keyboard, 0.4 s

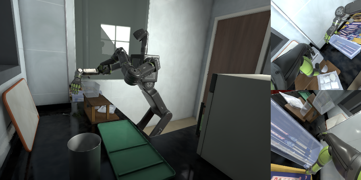R -510 342 1188, -11 97 -21, 35 -16 -92, 96, tips 16 -24 117, 21 117 118, 4 118 119, -13 117 115, -28 115 95. L -243 140 1080, -14 99 4, 98 14 14, 19, tips 17 -23 107, 17 -70 107, 6 -43 74, -10 -40 66, -22 -39 59. Base. Camera 1214, 2 23 97, 100 -7 0

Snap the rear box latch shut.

R> f2 thumb -1 0 -1
